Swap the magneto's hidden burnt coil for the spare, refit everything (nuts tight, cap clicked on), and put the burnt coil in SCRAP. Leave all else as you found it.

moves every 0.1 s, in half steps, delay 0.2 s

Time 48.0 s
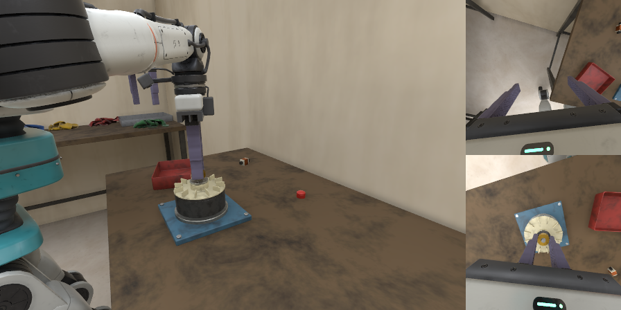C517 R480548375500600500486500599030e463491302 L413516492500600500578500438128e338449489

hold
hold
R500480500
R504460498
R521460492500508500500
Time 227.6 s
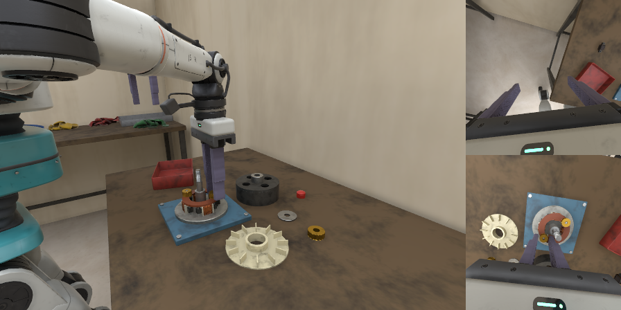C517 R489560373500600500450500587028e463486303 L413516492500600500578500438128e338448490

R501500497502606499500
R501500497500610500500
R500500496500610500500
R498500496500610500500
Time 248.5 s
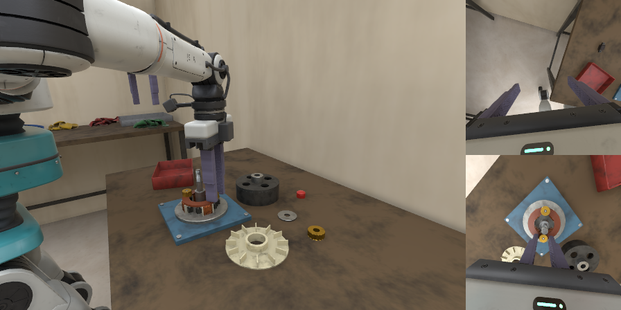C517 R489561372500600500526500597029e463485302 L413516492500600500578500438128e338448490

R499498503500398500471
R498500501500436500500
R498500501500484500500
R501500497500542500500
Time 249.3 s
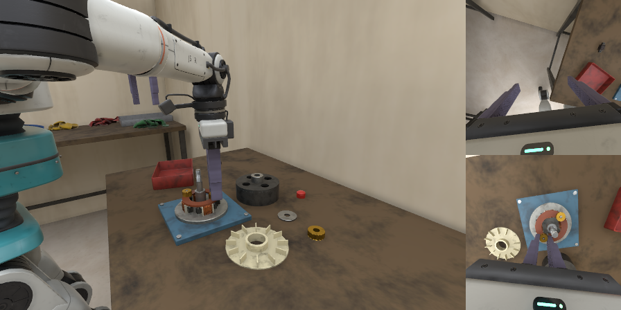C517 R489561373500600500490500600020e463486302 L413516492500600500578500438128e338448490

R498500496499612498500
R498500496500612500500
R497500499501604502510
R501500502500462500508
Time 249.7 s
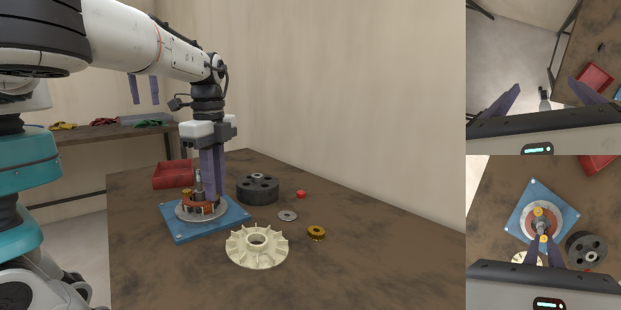C517 R489561372501600500566499575020e462485302 L413516492500600500578500438128e338448490

hold
hold
hold
hold
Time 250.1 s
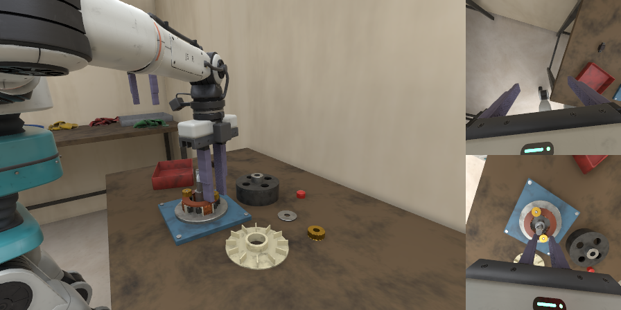C517 R489561372501600500561499579029e462485302 L413516493500600500578500438128e338448490

hold
R500500500501494502500
R500500500501458502500
R501500502500420500500
R502502504499402498500
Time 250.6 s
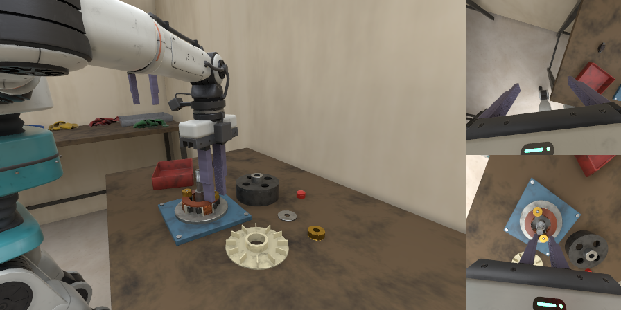C517 R489561372500600500556500583028e462485302 L413516493500600500578500438128e338448490

R502502504500406500472
R499500503500442500500
R500500500500486500500
R499500498500542500500
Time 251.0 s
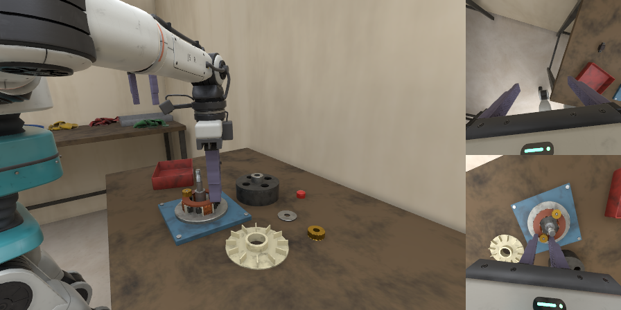C517 R489561372500600500493500600028e463485302 L413516493500600500578500438128e338448490

R500500496500588500500
R500500496500608500500
R500500496500612500500e498506496
R498500496500612500500
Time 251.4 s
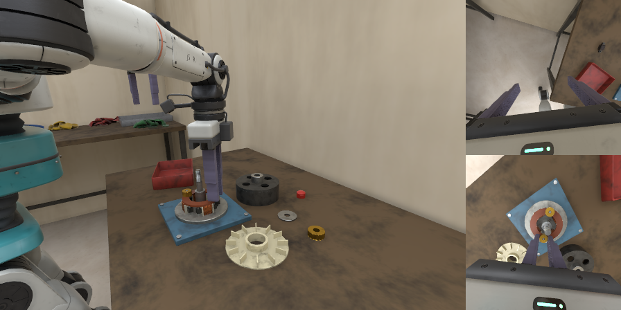C517 R489561372500600500532500595022e463484302 L413516493500600500578500438128e338448490

R496500497500602500500
R497500499500566500500
hold
hold
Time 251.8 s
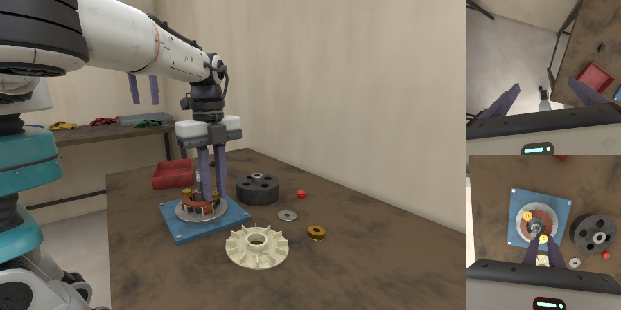C517 R488561371501600500588499547021e462485301 L413516492500600500578500438128e338448490

hold
R500500500500500500510
R500500500500492500507
R500500500500454500500
R501500502500412500500
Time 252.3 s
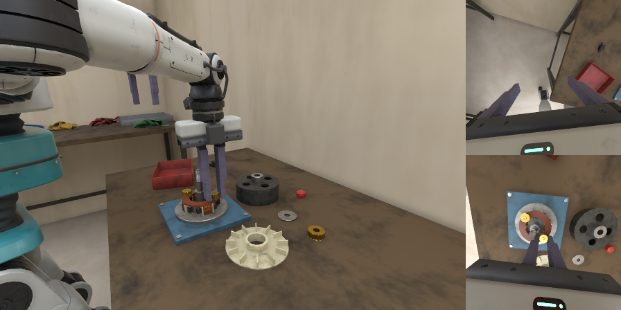C517 R488561371500600500590500543021e462485301 L413516492500600500578500438128e338448490

R502500504500394500500
R502500504500392500500
R502500504500392500500
R502500504500390500500
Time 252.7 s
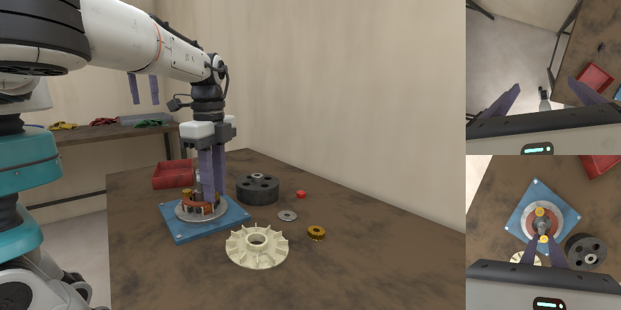C517 R489561372500600500546500589028e462485302 L413516492500600500578500438128e338448490

R500500504500390500500
R499500503500398500472
R501500502500436500500
R500500500500476500500
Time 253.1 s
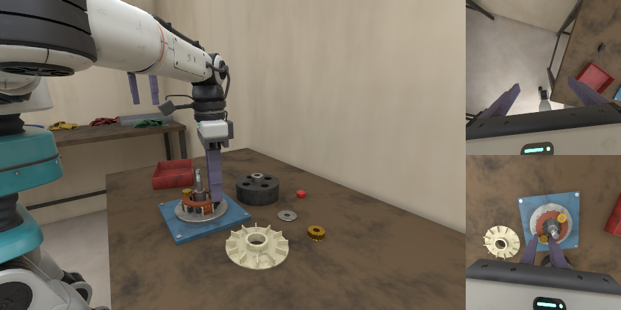C517 R489561373500600500466500594022e463485302 L413516492500600500578500438128e338448490

hold
hold
R501500497500546500500
R500500496500592500500e498504496
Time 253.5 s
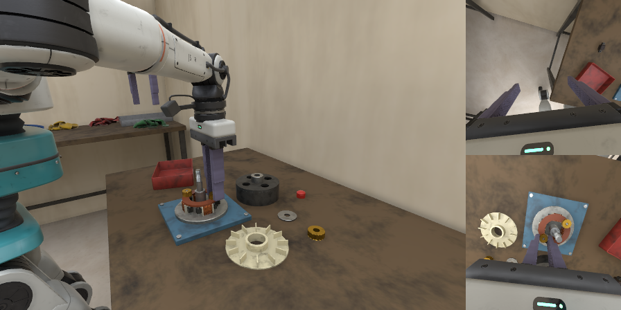C517 R489561373500600500449500586021e463485303 L413516493500600500578500438128e338448490

R502500495500610500500
R503500496499606498500
R500500496498582501500
R498500501500470500500
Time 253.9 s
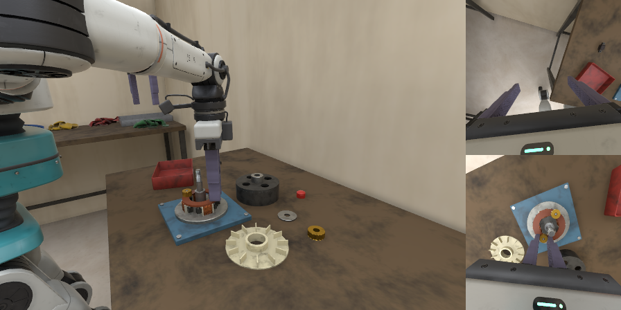C517 R489561372500600501510499600021e463485302 L413516493500600500578500438128e338448490

hold
hold
R500500500
hold
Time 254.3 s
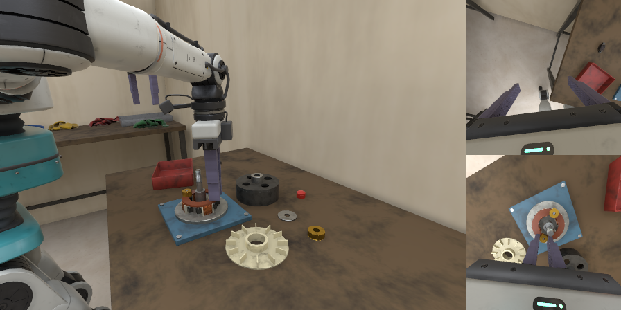C517 R489561372500600500507500600020e463485302 L413516493500600500578500438128e338448490

R500500500501514502500
R499500498501550502500
R501500497500582500500
R498500496500594500500
R498500496500594500500
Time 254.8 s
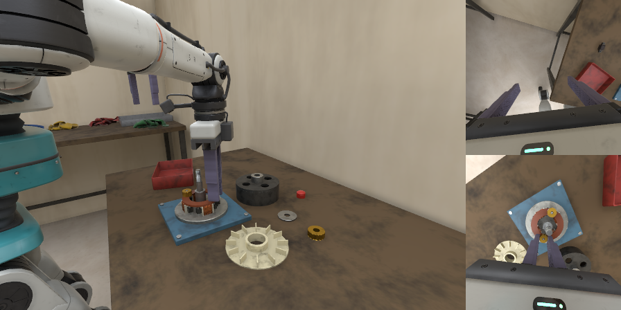C517 R489561372499600501515499599021e463485302 L413516492500600500578500438128e338448490

R498500496498594501500
R499500498498580501500
R499500498500546500500
hold
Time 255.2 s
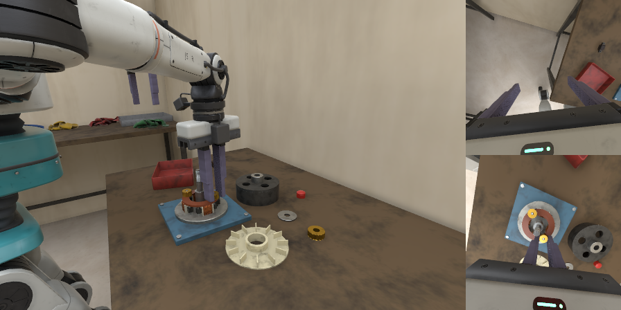C517 R489561372500600501579500561021e462484301 L413516493500600500578500438128e338448490

hold
R500500500500502500510
R500500500500502500507
hold
hold
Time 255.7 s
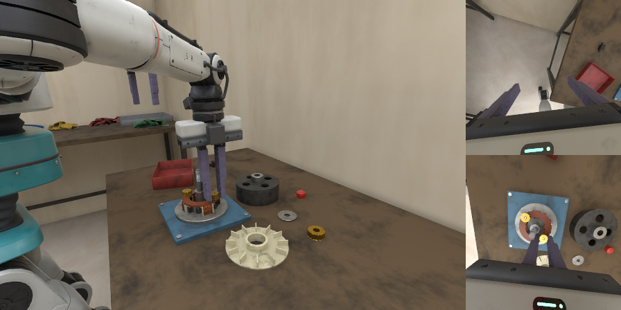C517 R488561371500600501590500544021e462484301 L413516492500600500578500438128e338448490

hold
hold
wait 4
R500476500
R500452500e498508496
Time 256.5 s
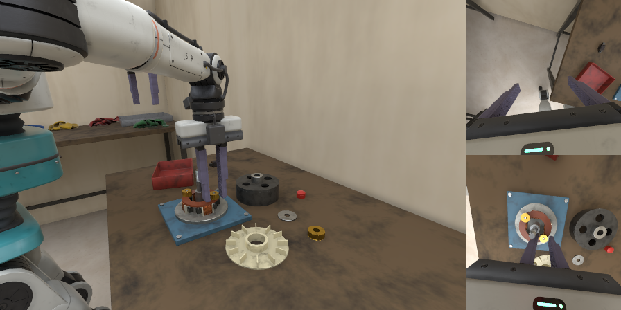C517 R488561371500600501590500543028e462484301 L413516492500600500578500438128e338448490

R500432500e498510496
R502422504e504506504
R513430513
R529450528500500500518
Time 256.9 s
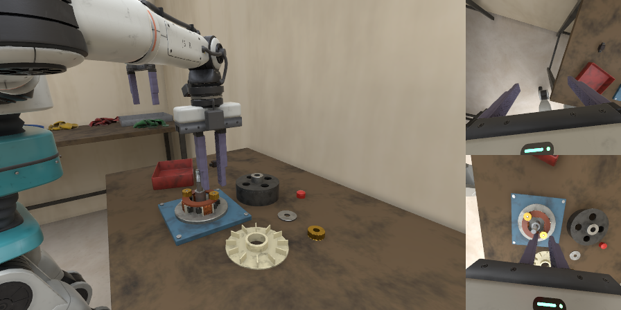C517 R489552371500600501590499543028e461485301 L413516492500600500578500438128e338448490

R550492547
R568528560
R570544566
R566542561500500500500
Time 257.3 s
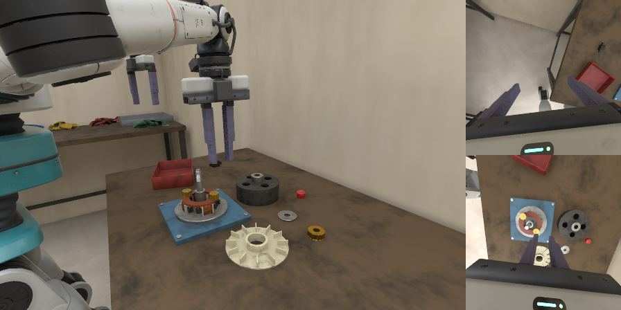C517 R493541376501600501590499543028e468488308 L413516492500600500578500438128e338448490

R557536552
R547530541
R535522530
R523514520
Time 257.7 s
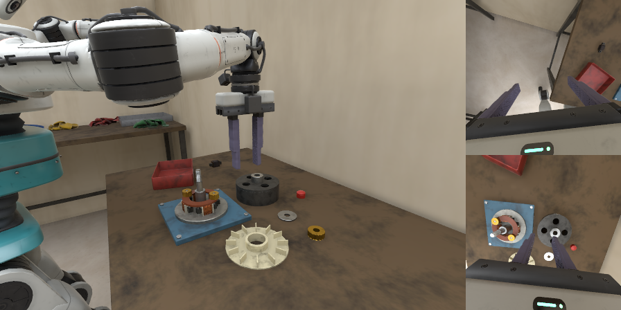C517 R509550390499600501590501543046e477494323 L413516493500600500578500438128e338448490

R512506510
hold
hold
hold
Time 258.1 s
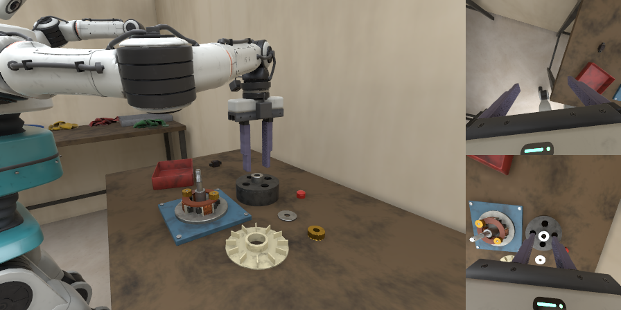C517 R514553395500600501590500543046e479496329 L413516493500600500578500438128e338448490

hold
R501512502
R501526502
R501532502
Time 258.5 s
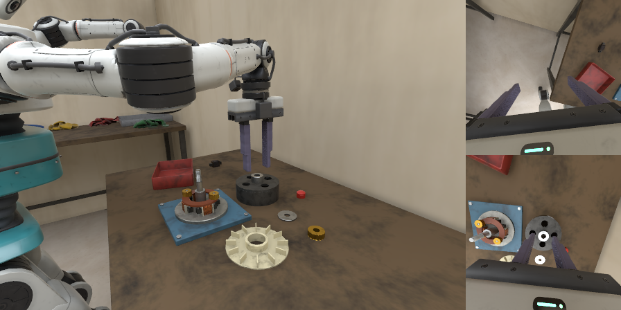C517 R514553395500600501590500543046e479496329 L413516493500600500578500438128e338448490

R500530500
R500524500
R500516500
R500508500
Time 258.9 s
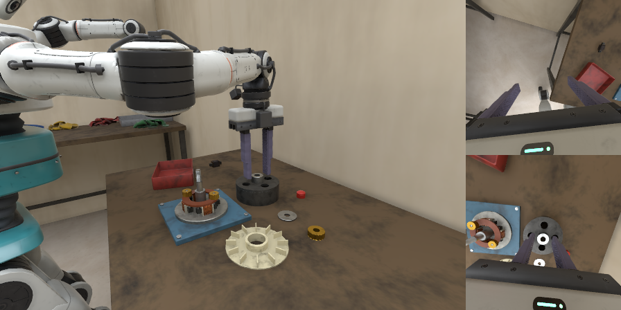C517 R514559395500600501590500543046e479497329 L413516492500600500578500438128e338448490

hold
hold
R500500500500500500460
R500500500500500500460
R500500500500500500460
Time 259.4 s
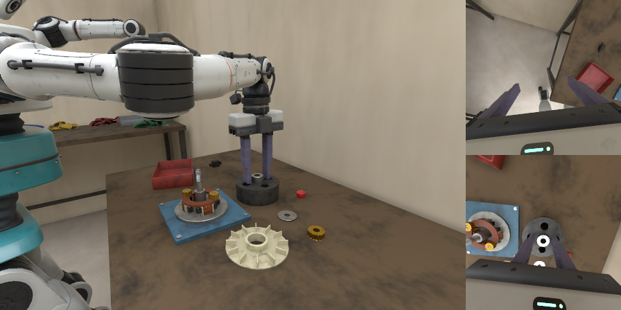C517 R514562395500600501590500543046e479498329 L413516492500600500578500438128e338448490

R500500500500500500460
R500500500500500500490
R500500500500500500490
R500500500500500500490
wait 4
R500478500
R500452500
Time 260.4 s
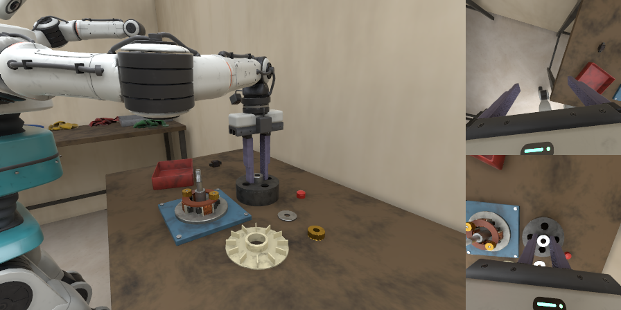C517 R514562395500600501590500543032e479498329 L413516492500600500578500438128e338448490

R497422499
R487400495
R473402486
R459416476
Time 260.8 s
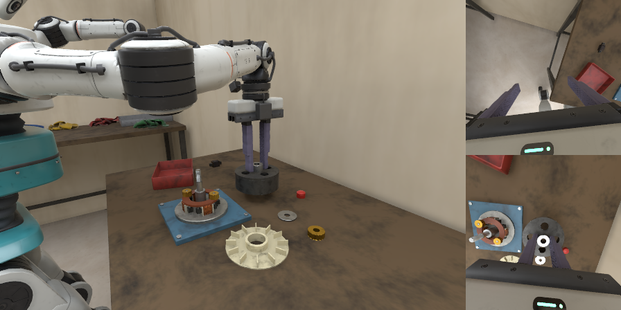C517 R514551395500600500590500543032e479496329 L413516493500600500578500438128e338448490

R443434466
R433444459
R428454458
R425458457
